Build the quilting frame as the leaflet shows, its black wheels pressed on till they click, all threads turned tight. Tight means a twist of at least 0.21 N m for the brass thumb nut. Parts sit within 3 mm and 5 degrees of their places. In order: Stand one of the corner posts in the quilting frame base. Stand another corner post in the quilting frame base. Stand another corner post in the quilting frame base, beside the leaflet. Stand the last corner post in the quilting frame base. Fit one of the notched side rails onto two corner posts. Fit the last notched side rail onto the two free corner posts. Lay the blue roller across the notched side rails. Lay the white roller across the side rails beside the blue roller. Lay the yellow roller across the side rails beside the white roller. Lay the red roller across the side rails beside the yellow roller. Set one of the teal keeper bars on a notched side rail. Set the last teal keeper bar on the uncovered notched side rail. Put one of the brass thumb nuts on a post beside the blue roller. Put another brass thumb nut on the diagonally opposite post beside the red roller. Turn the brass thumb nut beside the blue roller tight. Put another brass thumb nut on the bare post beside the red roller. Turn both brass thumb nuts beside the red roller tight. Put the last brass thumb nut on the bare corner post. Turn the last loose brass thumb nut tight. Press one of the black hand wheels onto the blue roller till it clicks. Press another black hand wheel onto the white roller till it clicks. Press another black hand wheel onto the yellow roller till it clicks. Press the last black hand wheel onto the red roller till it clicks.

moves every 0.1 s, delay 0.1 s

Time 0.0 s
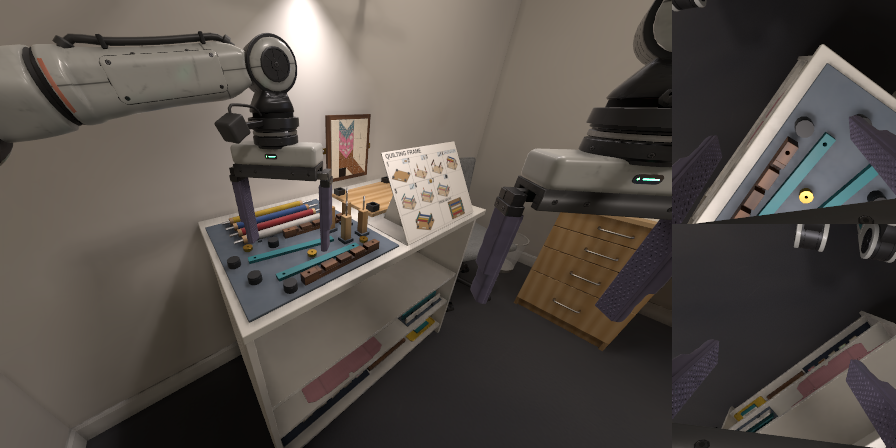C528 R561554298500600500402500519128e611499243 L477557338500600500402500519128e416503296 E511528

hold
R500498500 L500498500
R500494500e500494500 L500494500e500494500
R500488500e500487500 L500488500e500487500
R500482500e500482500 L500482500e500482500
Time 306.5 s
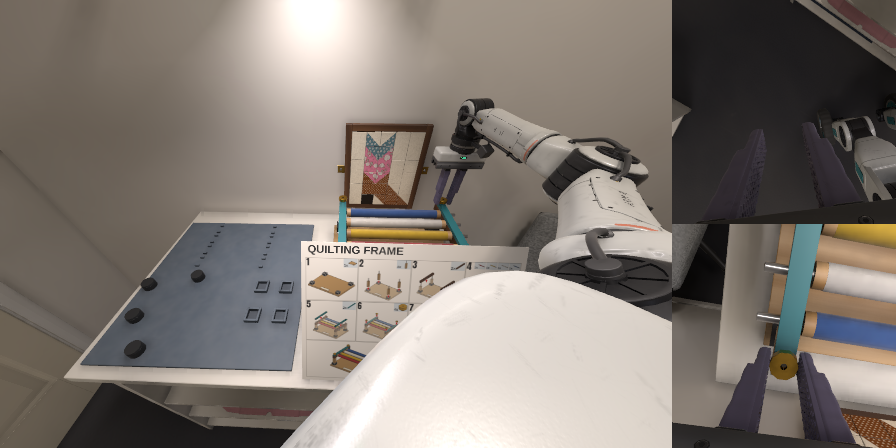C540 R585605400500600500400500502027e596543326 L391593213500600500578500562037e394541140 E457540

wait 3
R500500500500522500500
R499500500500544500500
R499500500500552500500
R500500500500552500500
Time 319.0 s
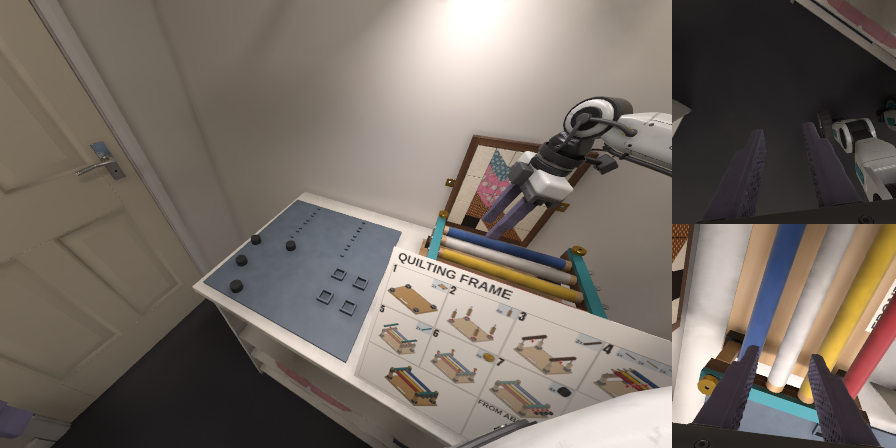C540 R590593355483598512478508403050e627532277 L395594262500600500598500522037e367533192 E483540

R461502504506483501500
R461502503506483501500
R462503503506482501500
R462503503507482501500
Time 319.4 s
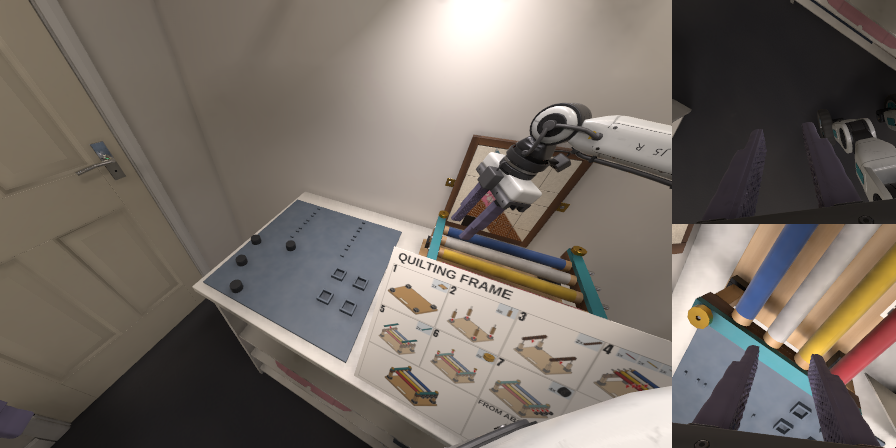C540 R573594356479597515505516401050e624530282 L395594262500600500598500522037e367533192 E483540

R462503502507483501500
R461502502507483501500
R461502501507483500500e489492513
R461502501507483500500e488491513
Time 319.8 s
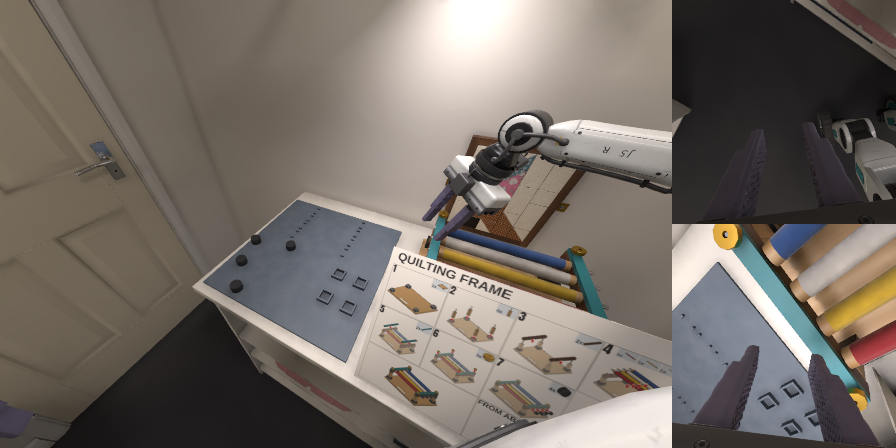C540 R556595357474595518530526408050e620528287 L395594262500600500598500522037e367533192 E483540

R462502501507483500500e488493513
R472502500505488500500e491496510
R487501500503494501500e497497503
hold
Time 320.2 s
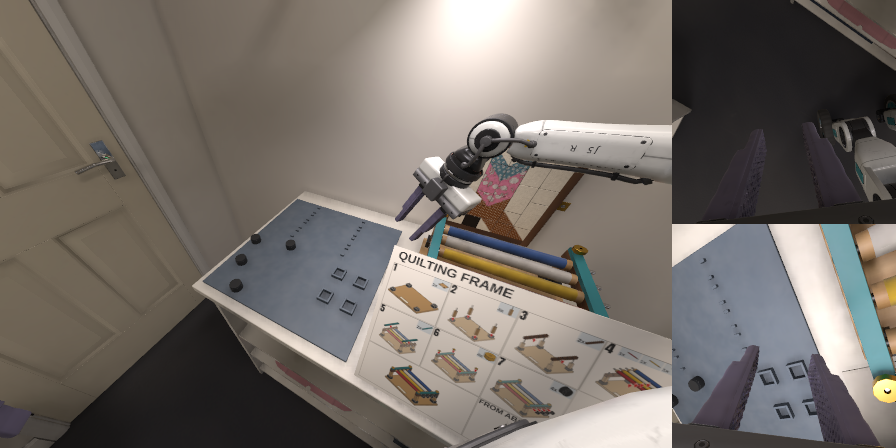C540 R542596357470593521548533419050e616524291 L395593262500600500598500522037e367533192 E483540

hold
R498500500500500500500
R484501500503494499500
R469502500506487499500
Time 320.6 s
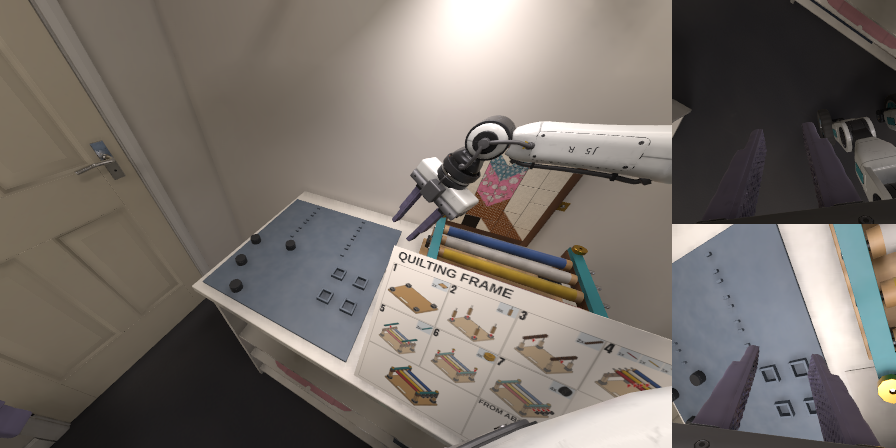C540 R541596358469593521550535421050e615524292 L395594262500600500598500522037e367533192 E483540

R462503499508483499500
R461503499509483499500
R461502498509483499500
R462502498508483499500
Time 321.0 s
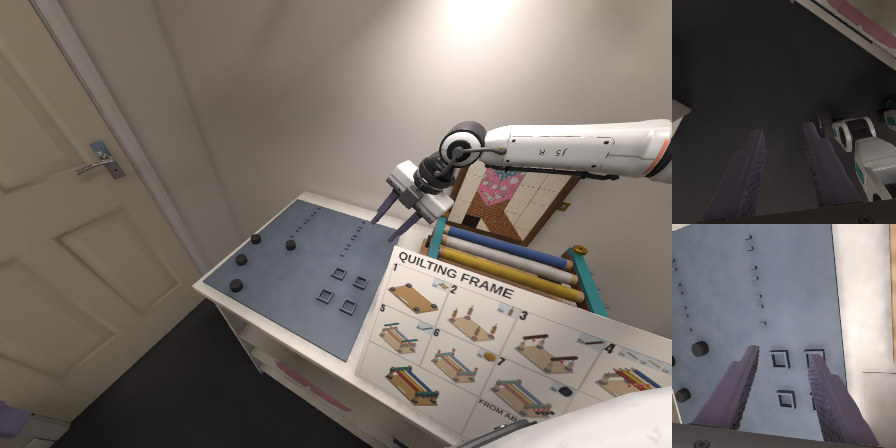C540 R525597357465591524568542440050e607522299 L395594262500600500598500522037e367533192 E483540

R462502498509484499500
R461502498509484499500
R461502497509484499500e477495514
R462502496510484499500e476494513
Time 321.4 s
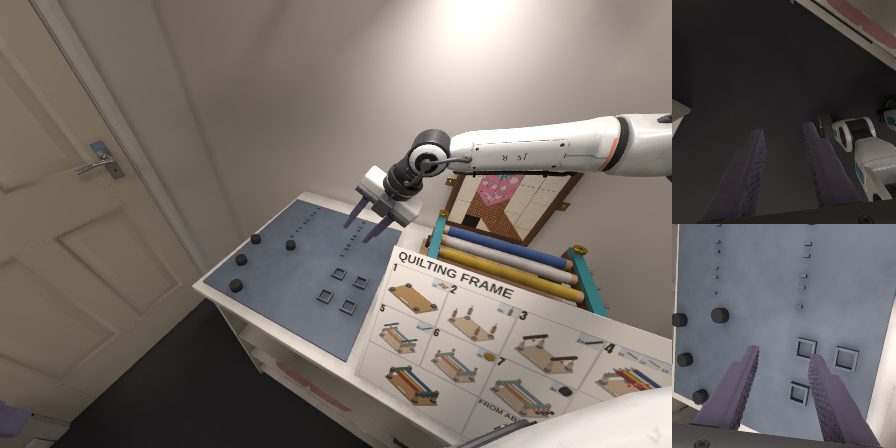C540 R508598356461588527581546464050e598521306 L395594262500600500598500522037e367533192 E483540

R462502496510484498500
R462503495510484498500
R462502496510485498500
R462502495510485498500
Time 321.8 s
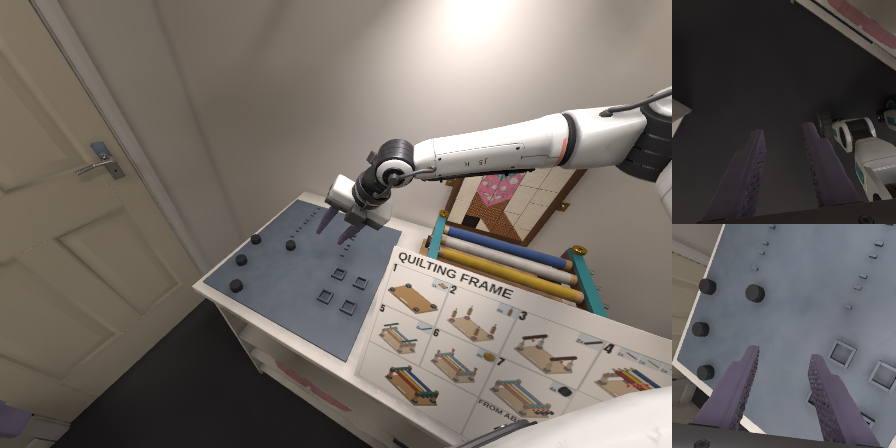C540 R491599354457585530588547492050e587520311 L395594262500600500598500522037e367533192 E483540

R462502495510485498500
R462503494511485498500e471498508
R463503495511485498500e469498507
R463503494511485497500e469499506
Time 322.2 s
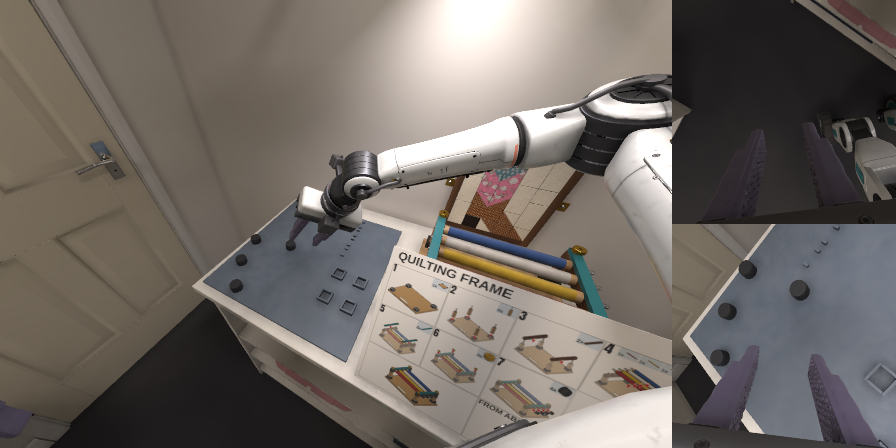C540 R474600352453582533588543520050e573519315 L395594262500600500598500522037e367533192 E483540

R463504494511485497500e469502505
R462505494511485498500e469503504
R462506495511486498500e468505503
R463507495512486497500e467504501
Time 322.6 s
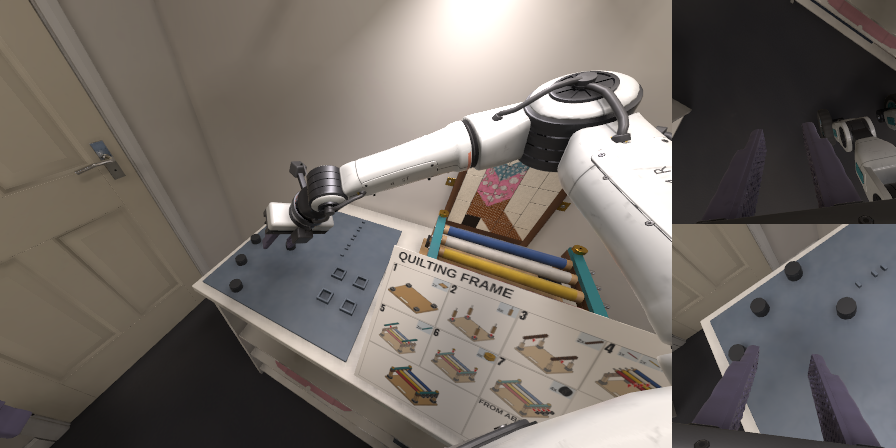C540 R458602350449579535582533546050e559521317 L395594262500600500598500522037e367533192 E483540

R464509494512486497500
R464511494512486497500
R464513495512486497500
R465517495513487497500e465513496
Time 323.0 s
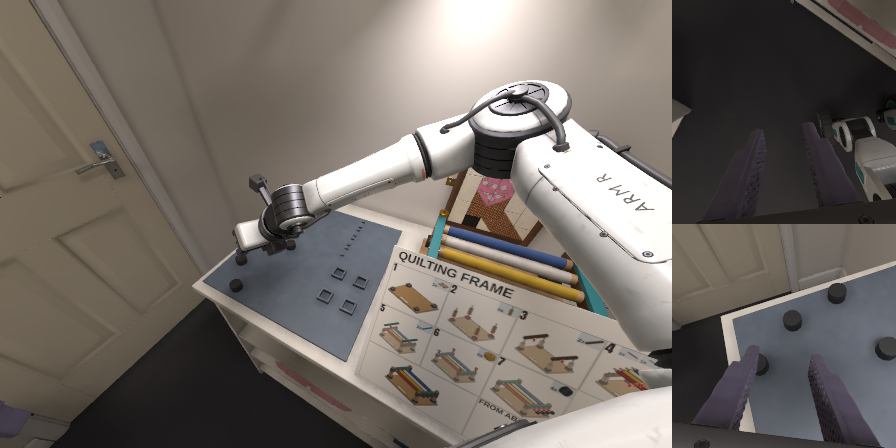C540 R442606347445575537572519567050e545524317 L395593262500600500598500522037e367533192 E483540

R466523495513487496500
R469529495512488497500
R480529497508492498500
R491525499504496499500
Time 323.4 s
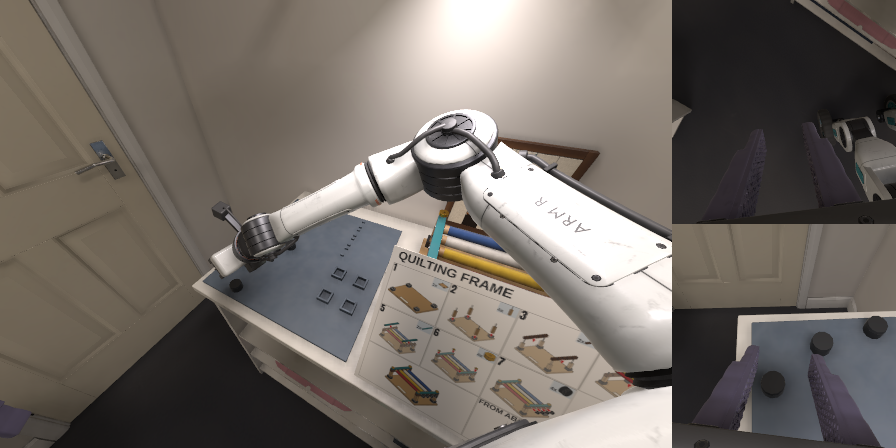C540 R428617345442571540558502581050e532533314 L395593262500600500598500522037e367533192 E483540

R497514500502498500500
hold
hold
hold
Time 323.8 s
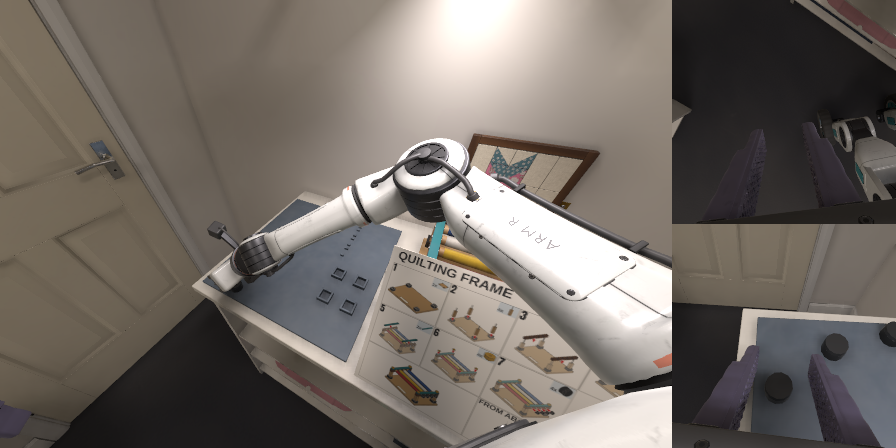C540 R426622345441570540556500583050e531537314 L395593262500600500598500522037e367533192 E483540

R501511500
R502521500e496515499
R501525500
R500523501
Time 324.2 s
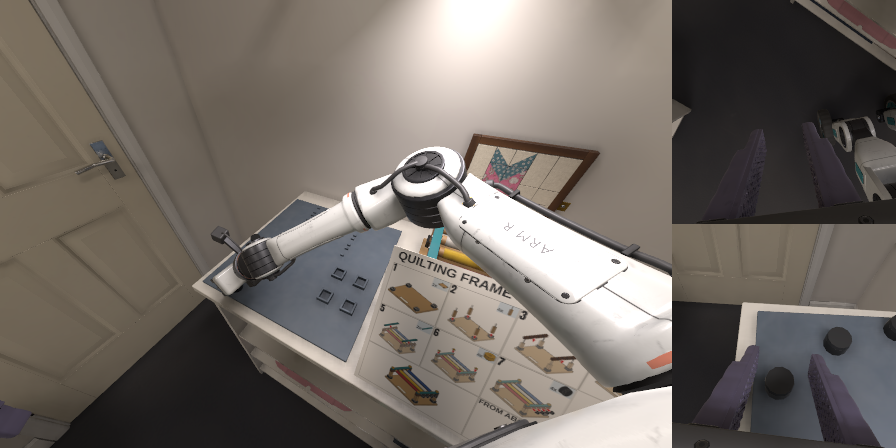C540 R427628345441570540556500583050e530542314 L395594262500600500598500522037e367533192 E483540

R500521500
R500517500500500500460
R500510500500500500460
R500504500500500500460
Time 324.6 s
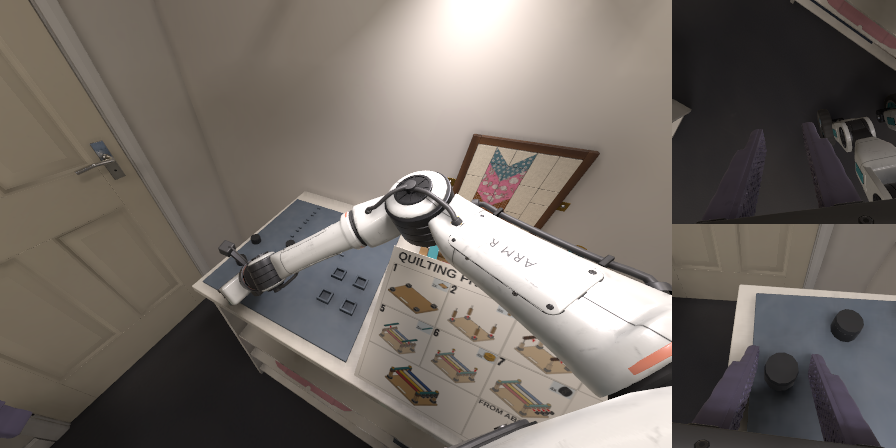C540 R427637345441571540556500583050e529549313 L395594262500600500598500522037e367533192 E483540

hold
hold
R500500500500500500467
hold
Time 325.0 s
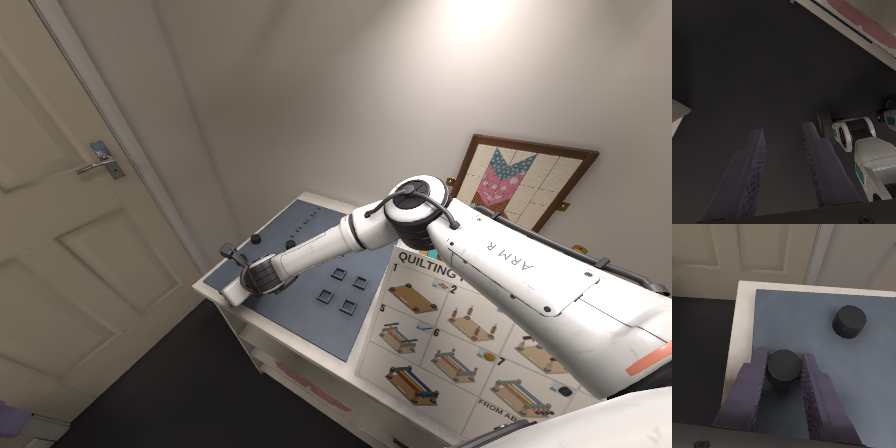C540 R427637345441570540556500583033e529549313 L395594262500600500598500522037e367533192 E483540

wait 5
R500486500e498485501
R500472500e502474503
R500461500e504468504
R500456499e505465502
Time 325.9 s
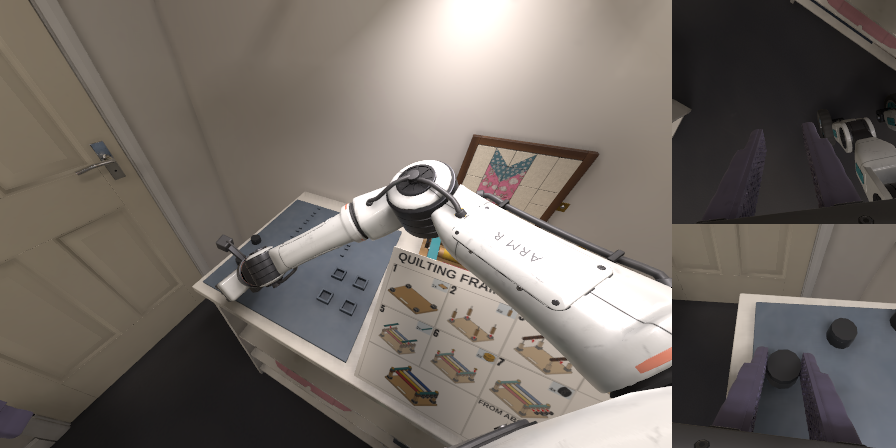C540 R427627345441570540556500583033e530540314 L395594262500600500598500522037e367533192 E483540

R500451500e505461500
R500452500e504461497
R500451500
R500453500
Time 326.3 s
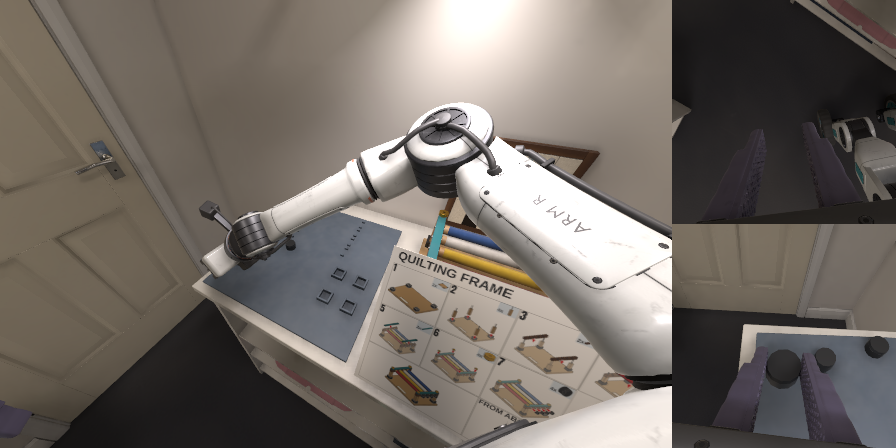C540 R427605345441570540556500583033e533523313 L395594262500600500598500522037e367533192 E483540

R500454500
R500456500
R500465500e504478494
R499476500
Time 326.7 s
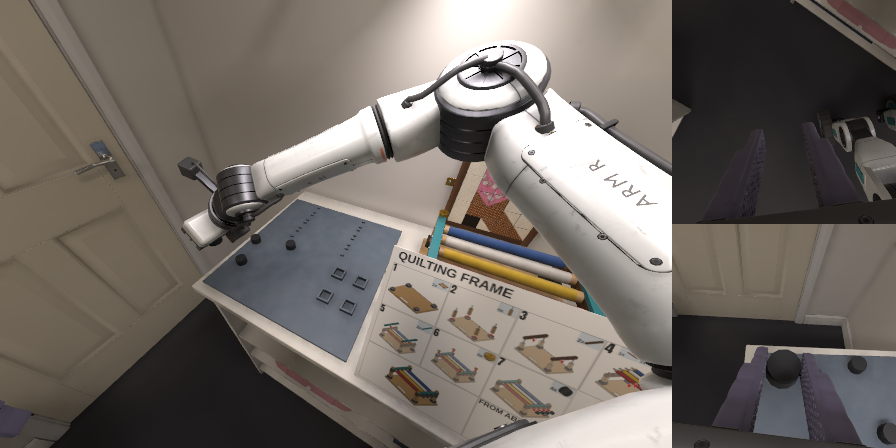C540 R427587345441570540556500583033e536512311 L395594262500600500598500522037e367533192 E483540

R499488500
R500496501
hold
hold
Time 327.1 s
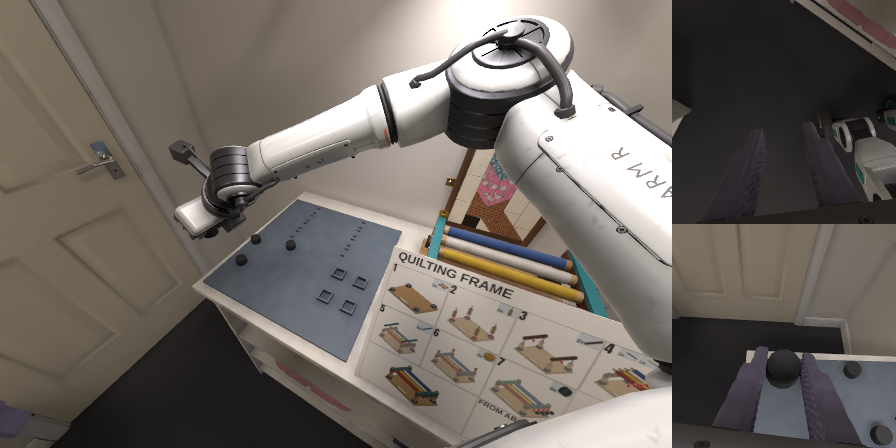C540 R427584345441570540556500583033e536510310 L395594262500600500598500522037e367533192 E483540

B500500499
B500500493
B500500483
B500500471
R501500501 B500500459
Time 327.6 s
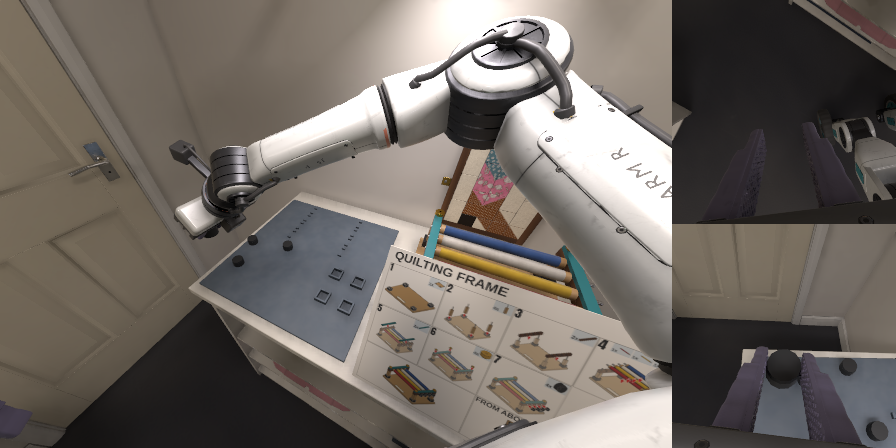C540 R427584345441570540556500583033e538510310 L395594262500600500598500522037e367533194 E483540

R502500501 L501500501 B500500448
B500500439
B500500432
B500500427
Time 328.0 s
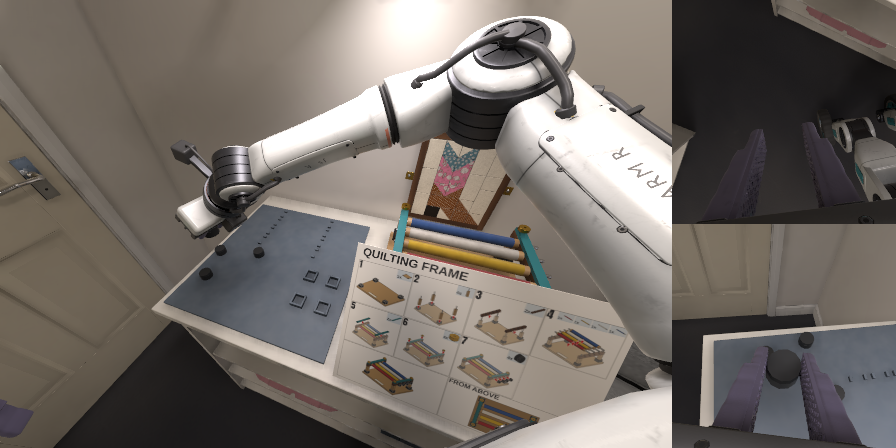C540 R427584345441570540556500583033e540510309 L395594262500600500598500522037e366533196 E483540

L500500501 B500500424
R501500500500501499500 B500500423
B500500425
B500500428
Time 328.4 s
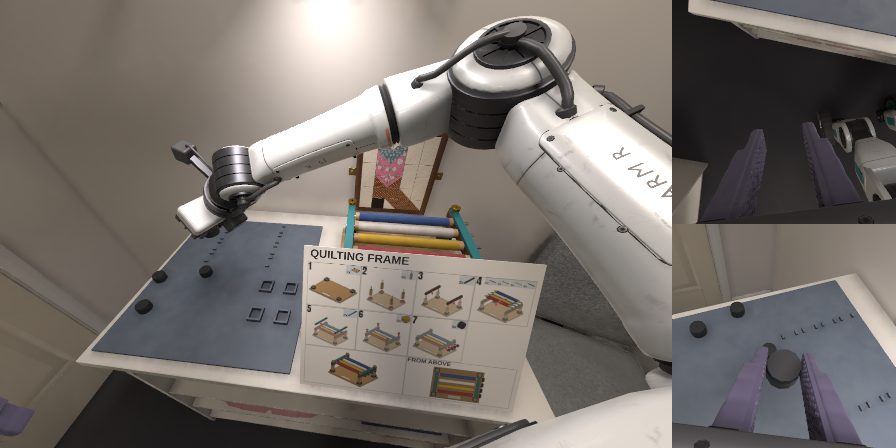C540 R427584345442571540557500582033e539510309 L395594262500600500598500522037e366532197 E483540

B500500433
R499500500 B500500441
L500500499 B500500450
R499500499 B500500460
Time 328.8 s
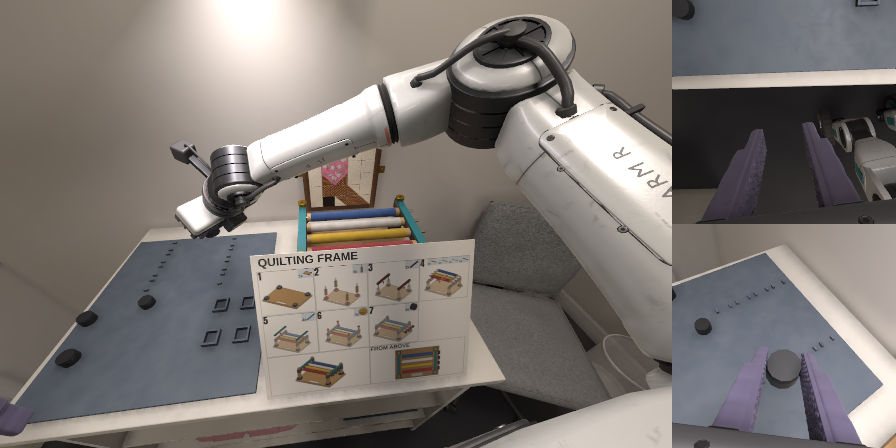C540 R427584345442571540557500582033e538510309 L395594262500600500598500522037e366532195 E483540

R499500499 B500500471
B500500483
R498500499 L499500499
hold
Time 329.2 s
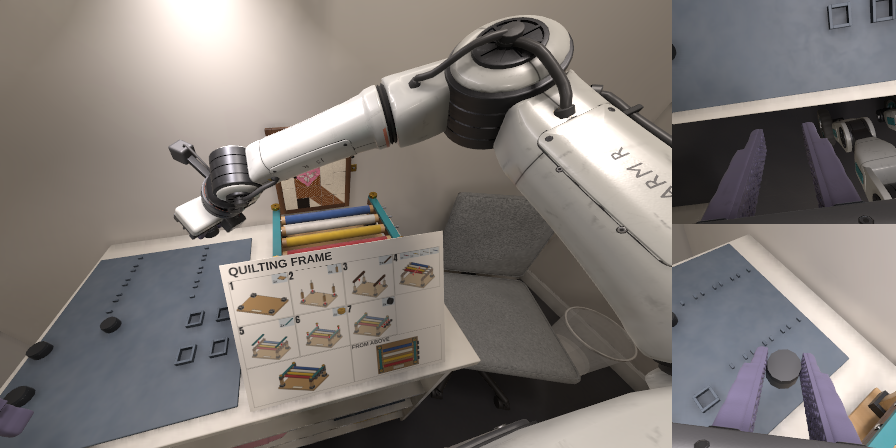C540 R427584345442571540557500582033e536510310 L395594262500600500598500522037e367533192 E483540

hold
hold
R501500501500499501500
hold
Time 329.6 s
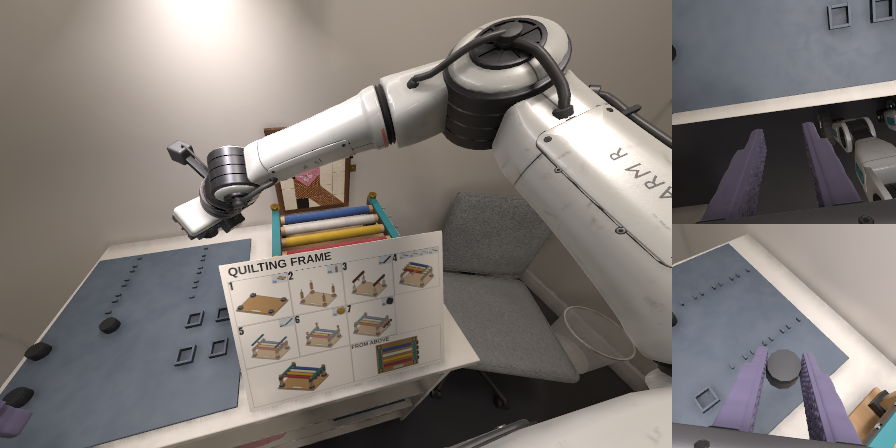C540 R427584345442571540557500582033e536510310 L395594262500600500598500522037e367533192 E483540

R500500500500500500500
hold
hold
hold
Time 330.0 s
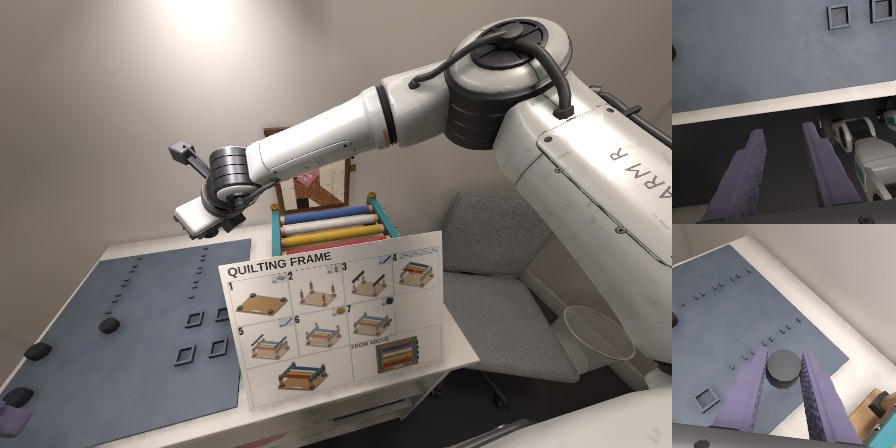C540 R427584345442571540557500583033e536510310 L395594262500600500598500522037e367533192 E483540

R514501506497502503500 L507500515502500500500
R528502513493505507500 L515500530504500501500e499478528
R540503519491507510500 L522499541505500502500e500478541
R545503522490508511500 L525500547506500501504e502481546
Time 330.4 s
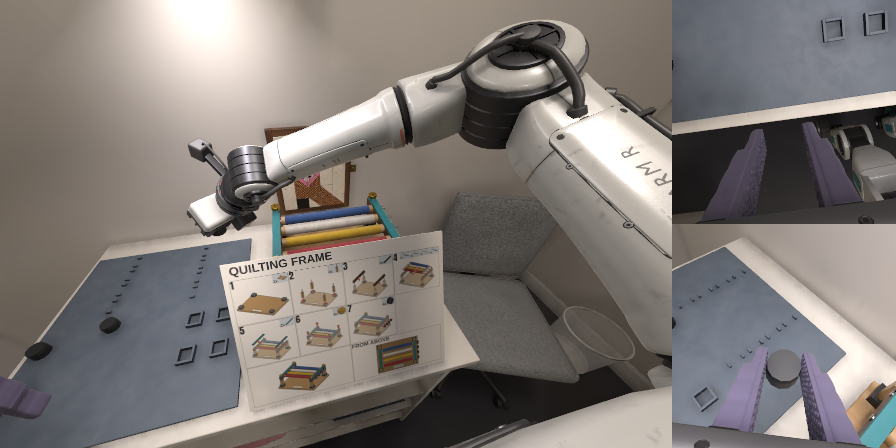C540 R435584349439569539560509579033e549512314 L399594270499600504598500522037e366525203 E483540

R546503522489508511500 L526500550507500501500
R546504521489508511500e552512502 L526499550507500501500
R547503522489508511500 L525499550507500501500
R547503522489508511500 L524499550507500501500
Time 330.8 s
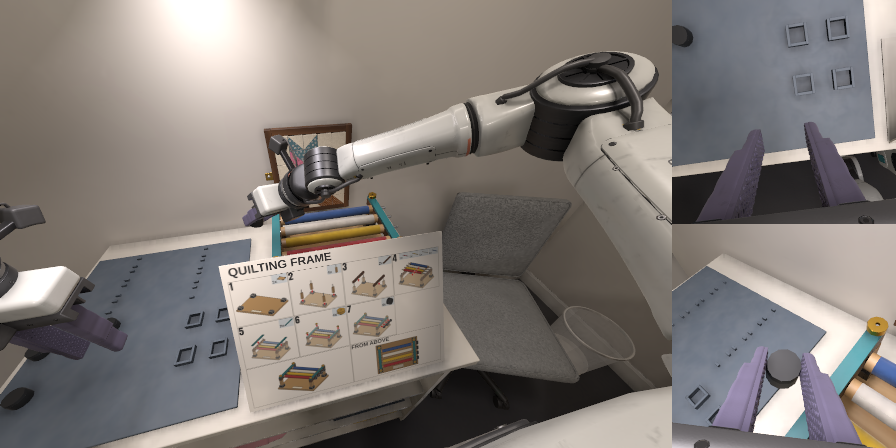C540 R455586358432564536566532568033e571518315 L410594292497599512598500522041e371517224 E483540

R546503522489508511500 L524499550507500501500
R546503522489508511500 L525499551507500501500e521489541
R547502523489508511500 L525499550508500502500
R547502523489508511500 L524498550508500502500
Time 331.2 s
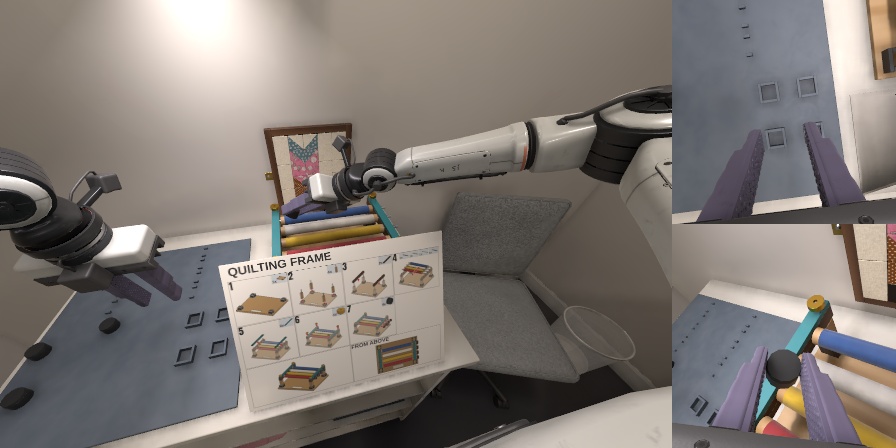C540 R475587368426558535566553553033e591527311 L422594313496598521598500522041e380513243 E483540

R547503522489508511500 L524498550507500501500
R546503522490508511500 L523499550507500501500e528499535
R546502523490508511500 L523499550507500502500e530500533
R547502523489508511500 L524498550507500502500e532502531
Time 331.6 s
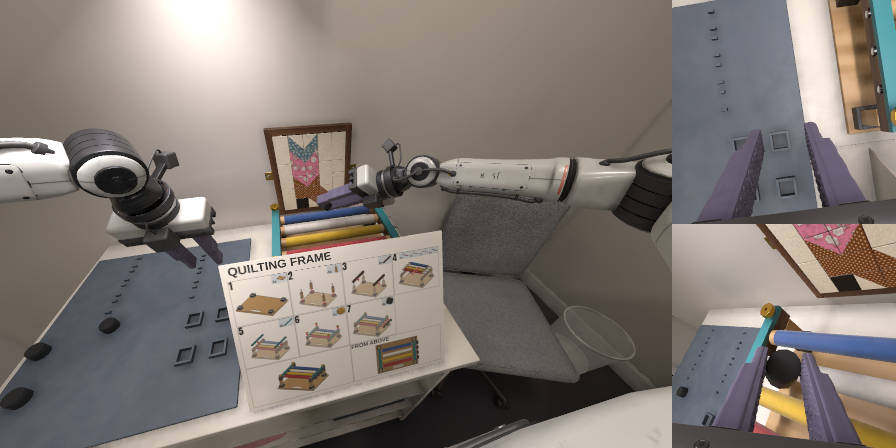C540 R496588378421551535561571534033e605541303 L433594335494595530598500522041e392513259 E483540

R547502523489508512500 L524498550507500502500
R546502523490508512500 L523498551508500502500
R547502523490508511500 L523499551508500502500
R547502523489508511500 L523501550507501502500
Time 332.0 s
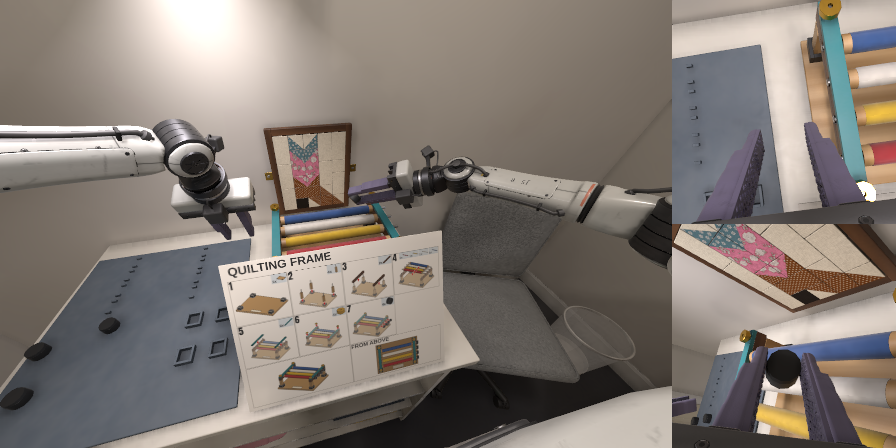C540 R517589388417542537550585515033e610549298 L444593356492592539598500522041e408517272 E483540

R547503524489508511500 L522504549507501502500e541515522
R546506523489509511500 L520508545507500502500
R544509523489509511500 L513515532506500501500
R542513522489509511500 L506521517504500501500
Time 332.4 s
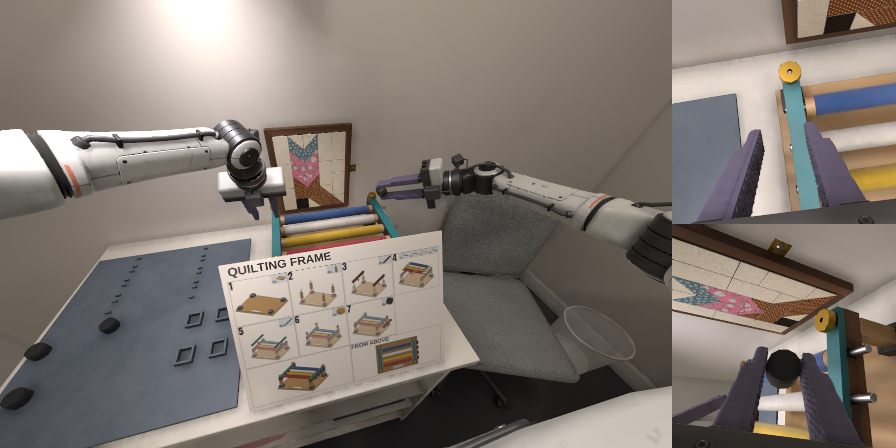C540 R537591398416535542536593494033e609553298 L454597376490588547598500521041e424526280 E483540

R536522519489508511500 L499523508
R528530516490508510500 L498521503501500500460
R512536510491508509500 L498512501
R496536503493507508500
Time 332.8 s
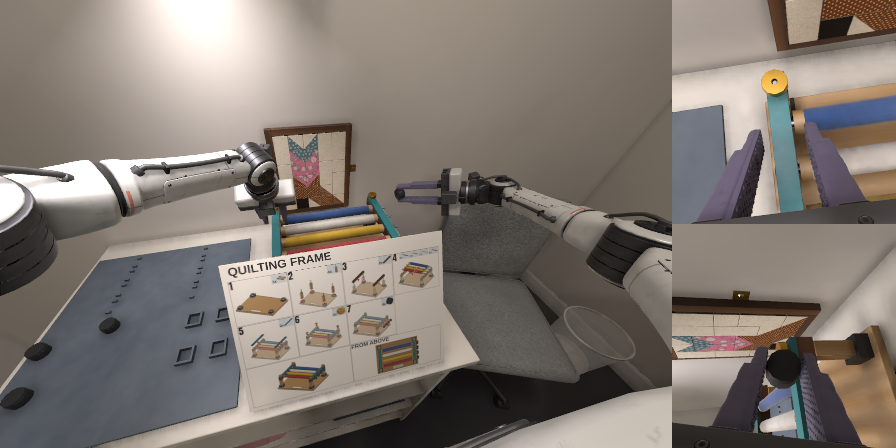C540 R551601405416528546518595476033e600562302 L455606379490587549598500521041e426531282 E483540

R486526499494505506500 L499500499
R483512497495504505500 L499500500
R487504497496503503500
hold
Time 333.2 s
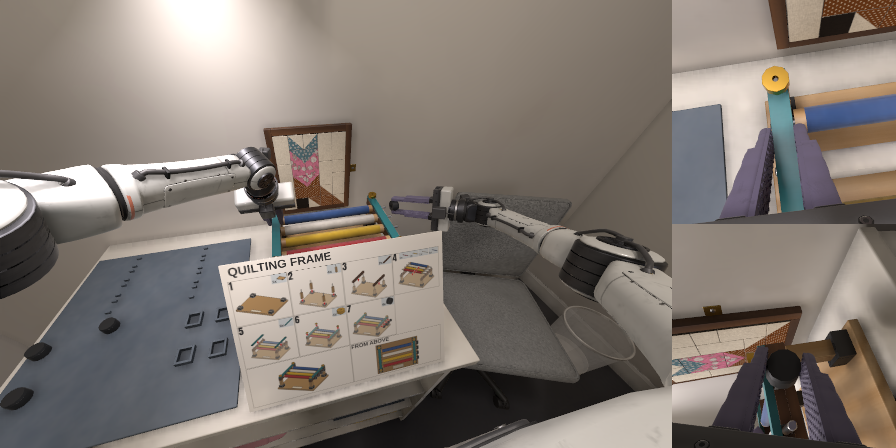C540 R545611404417524550507594467033e600567301 L455606379490587549598500521021e426531282 E483540

L500500500
hold
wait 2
R500500501
hold
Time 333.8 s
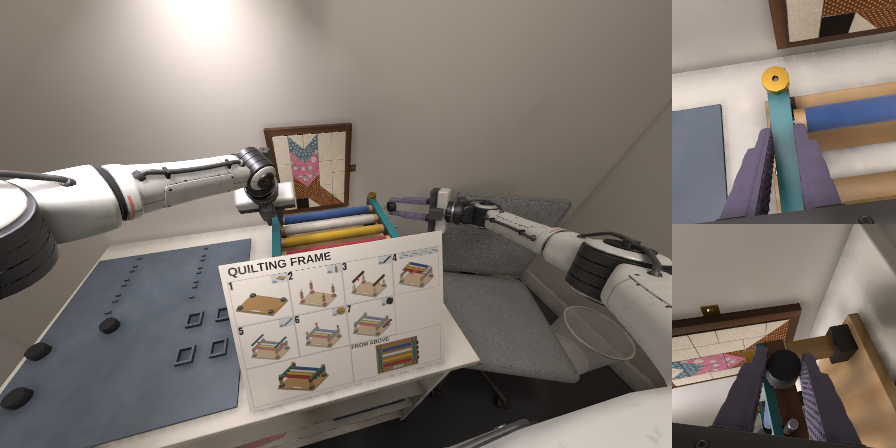C540 R545611404417524551507594466033e600567301 L455606379490587549598500521021e426531282 E483540

R499500501
hold
hold
hold
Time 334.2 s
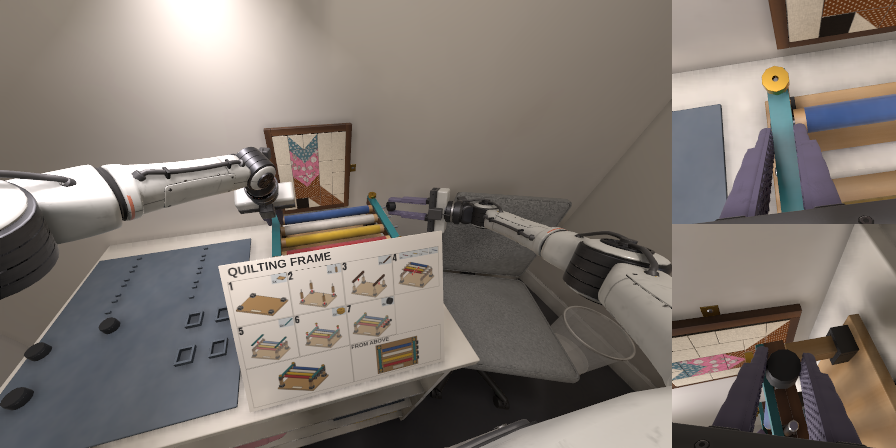C540 R545611405417524550507594466033e600567301 L455606379490587549598500521021e426531282 E483540

R495500498
R490499497
R488500497
R489500497
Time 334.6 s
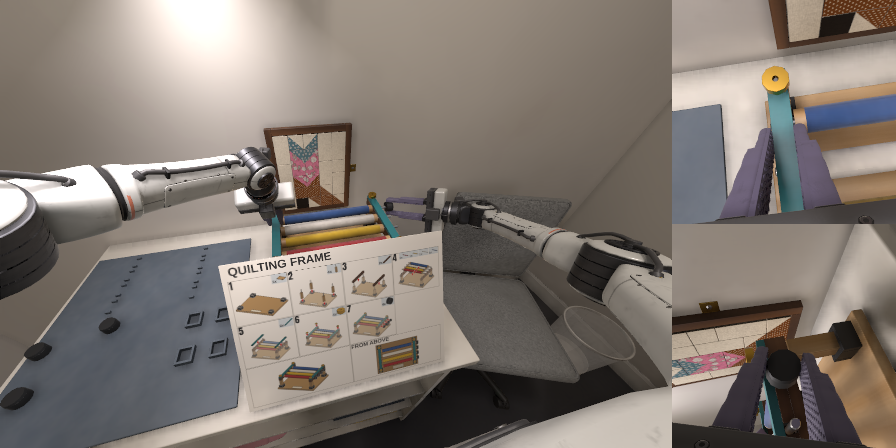C540 R541611404417524551507594466033e601567300 L455606379490587549598500521021e426531282 E483540

R492500498
hold
hold
hold
R494500499500499500500e499497502 L502500500
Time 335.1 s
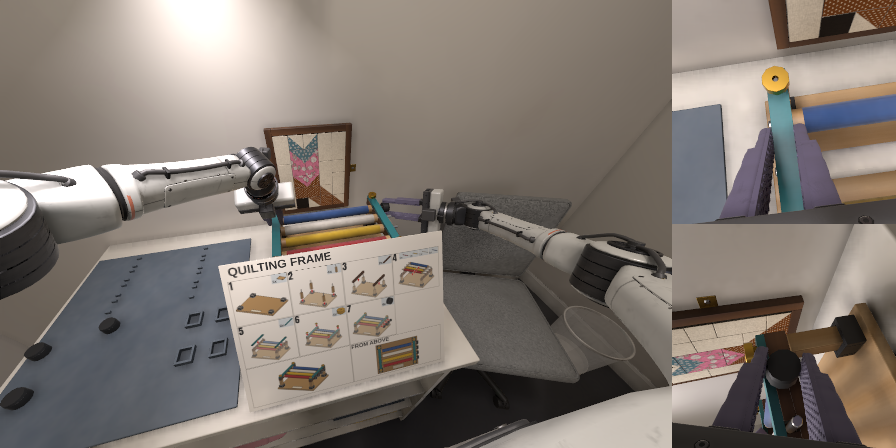C540 R539611403417524550507594466033e602567300 L455606379490587549598500521021e426531282 E483540

R489500498e499496503 L505500500500501499500
R488500497500498501500e497500502 L509500500
R485500495500496502500 L514500500501502498500
R480500494500495502500 L519500500501503496500
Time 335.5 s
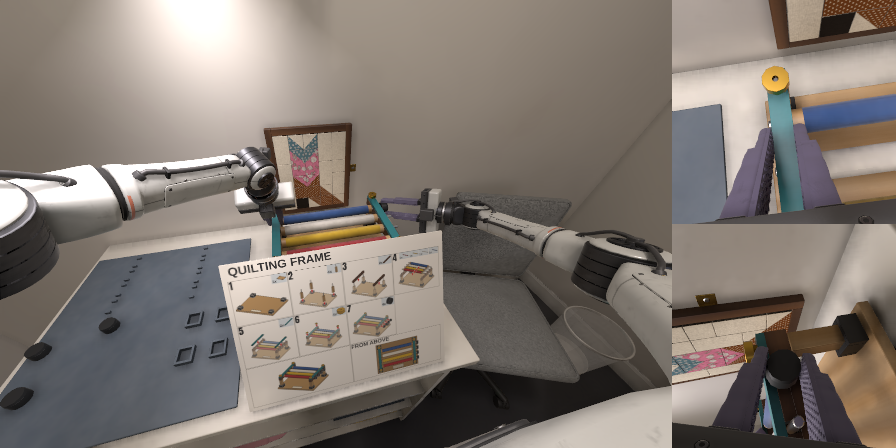C540 R538611403417524550507594467033e601566300 L455606379489587549598500521021e426531282 E483540

R476499492500495502500 L523500501501504495500
R472499491499494502500 L527500501501505495500
R469499490499493503500 L531500501502506494500
R468499490
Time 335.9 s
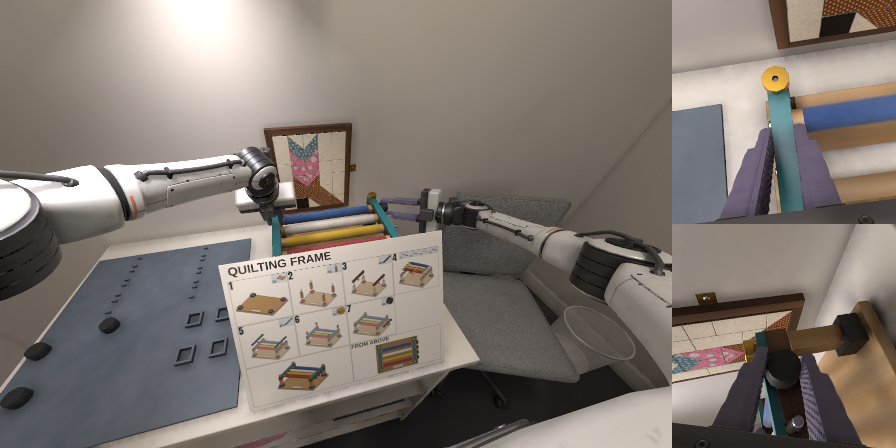C540 R538611403417524550507594467033e601566301 L455606379489587549598501521021e426531282 E483540

hold
hold
R477499492500495503500 L524500500501504494500e503498501
R486499495500496502500 L517500500501503496500
R493499497500497501500 L511500500501502497500
